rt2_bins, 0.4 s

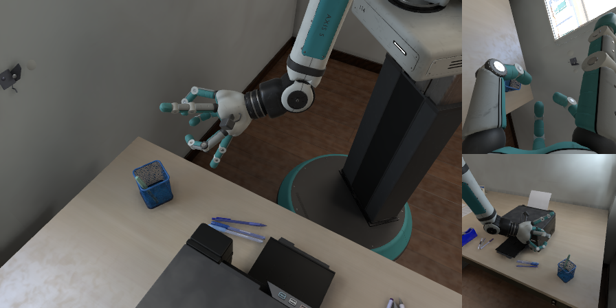R 676 167 295, 90 -19 -38, -17 -98 8, 49, tips 0 -32 134, 111 -36 131, 19 27 133, -19 26 133, -113 -37 129. Camera 713 736 870, -15 -63 -76, -97 24 0

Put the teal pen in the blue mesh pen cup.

1 128 128 128 128 128 128 176 128 128 128 128 128 128 128 128 128 128 128 128 128 128 128
